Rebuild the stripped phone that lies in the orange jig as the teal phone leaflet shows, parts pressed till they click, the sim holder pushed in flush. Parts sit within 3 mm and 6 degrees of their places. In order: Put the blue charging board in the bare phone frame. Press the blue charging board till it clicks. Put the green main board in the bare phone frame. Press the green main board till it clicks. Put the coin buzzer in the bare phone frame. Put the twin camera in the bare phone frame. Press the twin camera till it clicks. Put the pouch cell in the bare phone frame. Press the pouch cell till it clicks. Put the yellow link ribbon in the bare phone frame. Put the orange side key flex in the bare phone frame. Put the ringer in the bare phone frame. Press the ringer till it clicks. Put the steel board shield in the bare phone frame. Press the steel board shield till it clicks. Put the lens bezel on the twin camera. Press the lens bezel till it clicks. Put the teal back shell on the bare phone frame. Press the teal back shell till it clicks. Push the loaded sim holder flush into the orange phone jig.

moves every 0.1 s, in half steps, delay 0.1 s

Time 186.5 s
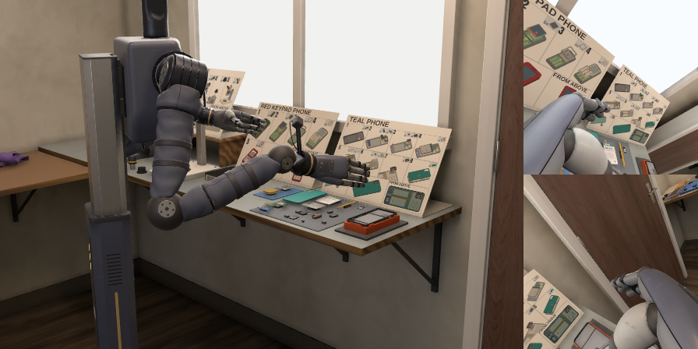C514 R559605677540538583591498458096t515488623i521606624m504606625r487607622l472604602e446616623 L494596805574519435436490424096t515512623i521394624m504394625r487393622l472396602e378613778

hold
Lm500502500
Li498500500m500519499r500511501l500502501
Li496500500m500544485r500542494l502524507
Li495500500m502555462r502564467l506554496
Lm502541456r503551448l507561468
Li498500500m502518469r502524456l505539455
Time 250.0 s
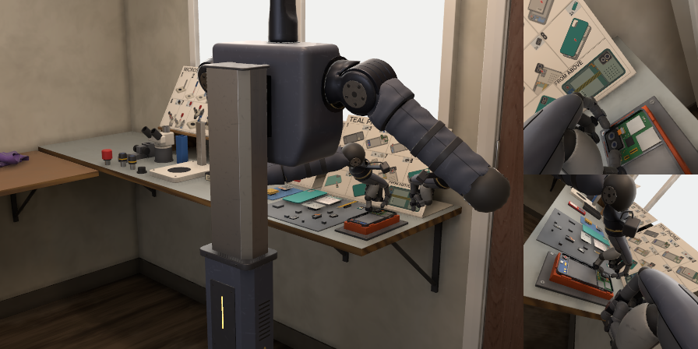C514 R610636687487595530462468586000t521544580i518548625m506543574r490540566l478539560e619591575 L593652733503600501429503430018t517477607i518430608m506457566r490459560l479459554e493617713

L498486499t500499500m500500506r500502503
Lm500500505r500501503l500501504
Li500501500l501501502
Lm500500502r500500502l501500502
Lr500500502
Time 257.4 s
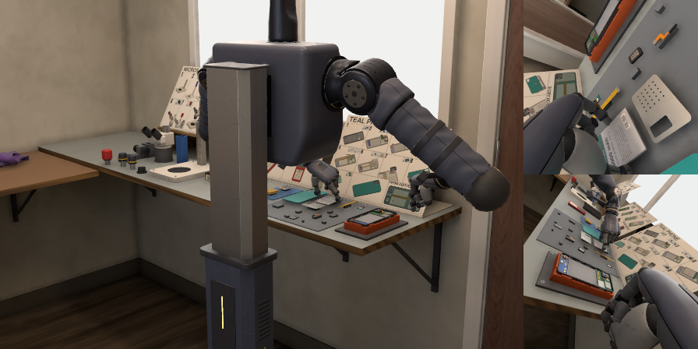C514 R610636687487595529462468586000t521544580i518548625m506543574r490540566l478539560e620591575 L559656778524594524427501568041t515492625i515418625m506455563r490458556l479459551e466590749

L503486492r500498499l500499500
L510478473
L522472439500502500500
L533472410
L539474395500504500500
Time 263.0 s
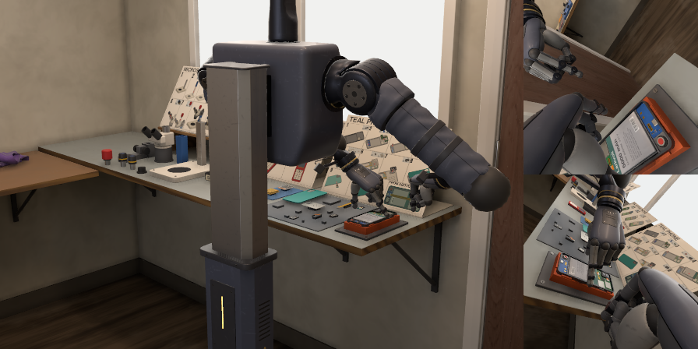C514 R610636687487595530462468586000t521544580i518548625m506543574r490540566l478539560e620591575 L584646714522595521431500572070t515510623i515395624m506457574r490460565l479461559e481601740

hold
R496500505 L496498505499500502500t500490501i500504501
R480500520 L486494532495500504500t500484501i500512502
R461502543 L474492570490500510500t500485499
R441510568 L461502605485500514500t500489493i500514495
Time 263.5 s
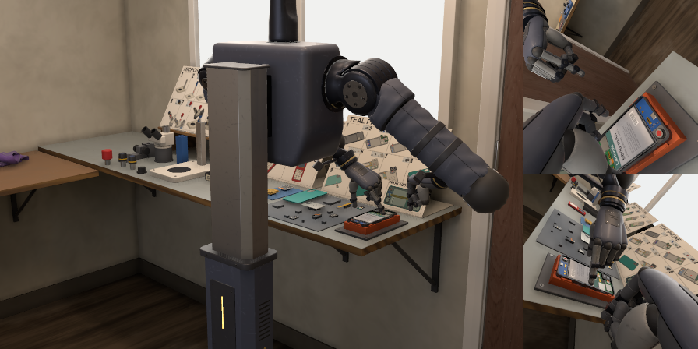C514 R608636690487595530462468586000t521544580i518548625m506543574r490540566l478539560e619592577 L582645718520596519431500572056t515500624i515403625m506457574r490460566l479461560e480600741

R427520583 L453514626481500516500t500488486i500511491
R424528588 L448524633480500517500t501489485i501513484
R428534581 L453530626480500517500t501488489i501511487
R444538563 L462536603484500515500t502488495i502510492
R461536543 L472536576489500512500t501485498i501510497
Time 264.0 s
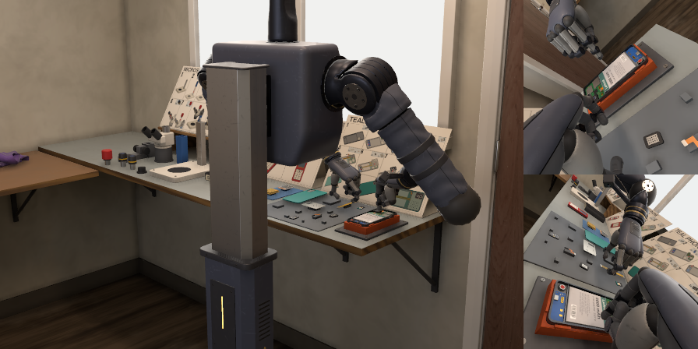C514 R589644711486595529461468587000t521544580i518548625m506543574r490540566l478539560e613606596 L568651750505600502430503572027t516482608i516423609m506457574r490460566l479461560e476591748

R479522522 L483524540t501490499i501511499
L493508512499500502500i501508500
Li501505500
Li500501500
Lt500500498i501507497m500500499r500500499l500500499
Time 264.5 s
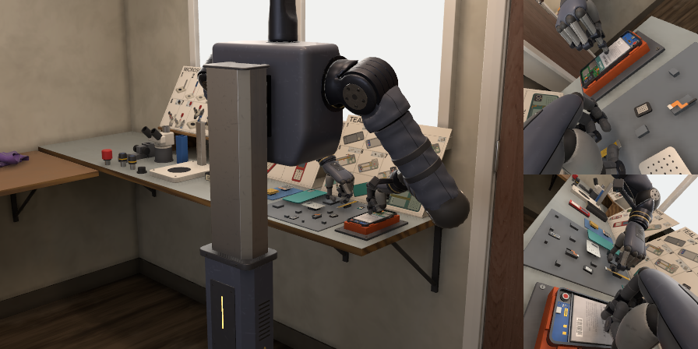C514 R585647715487595529462468586000t521544580i518548625m506543574r490540566l478539560e608610602 L565655758502600498430503572009t518470606i518435608m506457574r490460566l479461560e480591749

Lt500501500i500502500m500499500r500499500l500499500
Lt500496498i501505498m500500499r500500499
R500502500 L500504500t500501501i500499501m500500501r500500501l500500501
R498510499 L500516500t500497499i500503499m500501500r500501500l501500500
R498516499 L502524501t500500501i499498501m500500501
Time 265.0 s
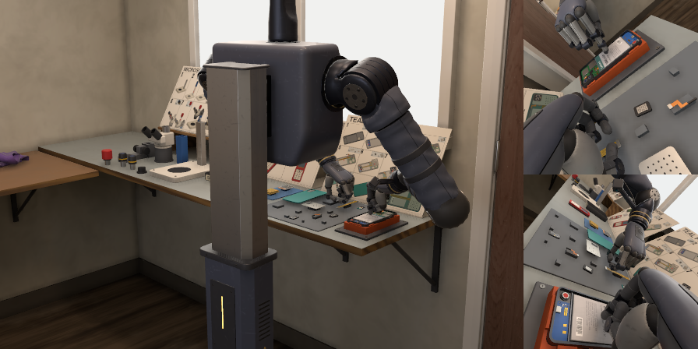C514 R585648715487595530462468586000t521544580i518548625m506543574r490540566l478539560e608610602 L565655758502600498430503572006t518468605i518439607m506457574r490460566l479461560e480591749

R500518500 L502520501
R500516500 L499512502502500501500t500501501
R501520498i499501500 Lr500499500
R501524498
R501524498 L502502501
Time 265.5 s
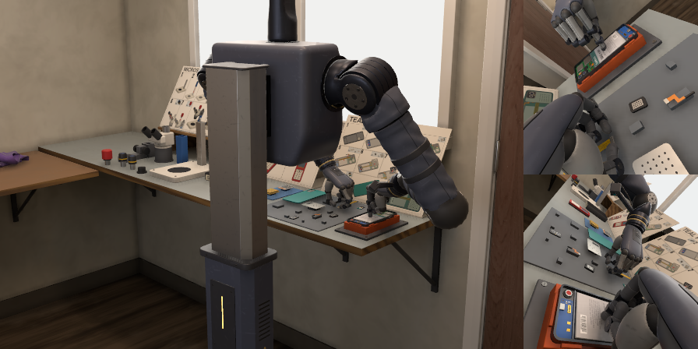C514 R585650715486594531462466586000t521544580i517547624m506543574r490540566l478539560e608610602 L565659758501600499430502572006t517468606i518438607m506457575r490460566l479461559e481592748

hold
hold
Ri499503501
hold
hold
Ri499503501 L504502505
Ri499504501
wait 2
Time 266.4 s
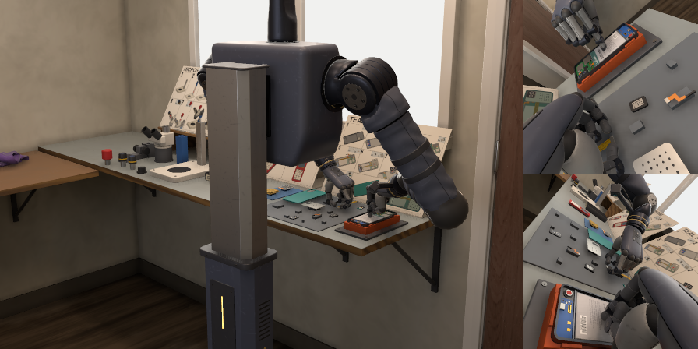C514 R585650716486594531462466586000t521544580i517547624m506543574r490540566l478539560e608610602 L565659758501600499430502572006t517468606i518438607m506457575r490460566l479461559e482592748

Ri499503501
R502512497 Lt500495500i500504500
R507486490i499504501
R522462476i499504501 L502502501i501505500
R550452448i500502500 Li501505500
R574462415i500501500 Lt500503500i500501500
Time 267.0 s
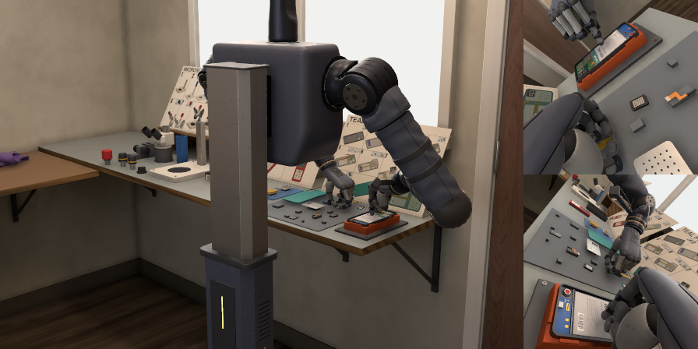C514 R587646713487595530462468586000t521544580i517548624m506543574r490540566l478539560e610608600 L566660759501600498430502572000t517464606i518441608m506457575r490460566l479461559e481592748

R583468402e538440407 Lt500500498i500502498m500500498r500500499l500500499
R582470408 Lm500500497r500500497l500500497
R567474425i500502501 Lt500497499i500503499m500500497
R549480446 L499502502m500500497r500500497
R524492473 Lm500500497r500500497l500500498
